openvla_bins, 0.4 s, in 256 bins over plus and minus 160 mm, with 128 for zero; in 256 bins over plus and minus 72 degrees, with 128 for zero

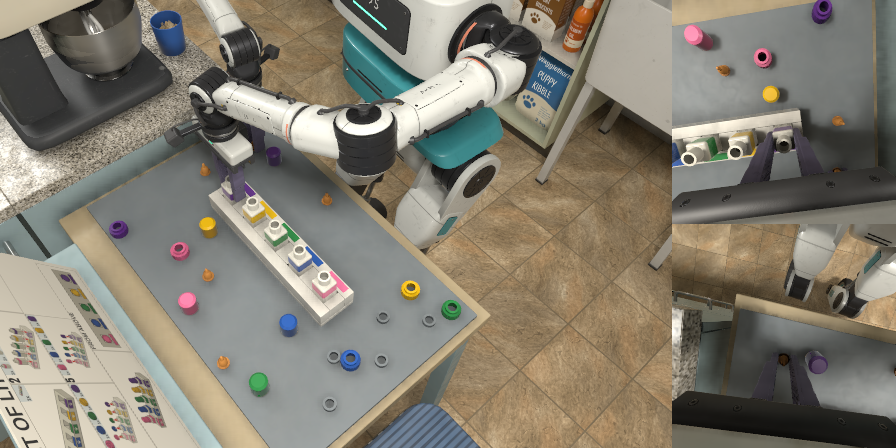R -181 -182 1328, -1 57 82, 71 58 -40, 21. L -207 -72 1198, -1 57 82, -65 -63 43, 33. Base. Camera 1019, 1 -57 -82

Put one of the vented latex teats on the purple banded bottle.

128 128 128 128 128 128 0 128 128 128 128 128 128 100 128 128 128
